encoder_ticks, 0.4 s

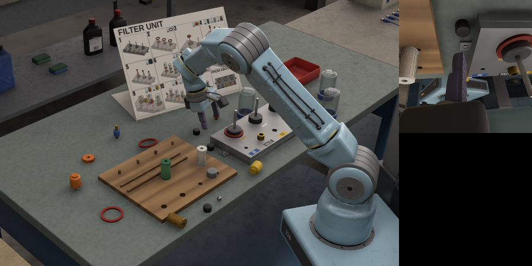R joints 36 44 -36 94 -3 75 -55, 299 -438 932, -23 16 -96, -68 -73 3, 72. Torso joints 511. Base. Camera 802 1040 1918, -26 -80 -55, -96 29 4
2457,2552,1638,3121,2015,2901,1424,72,511,0,0,2048

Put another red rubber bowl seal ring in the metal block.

2349,2604,1579,3036,2229,2752,1727,72,510,0,0,2048
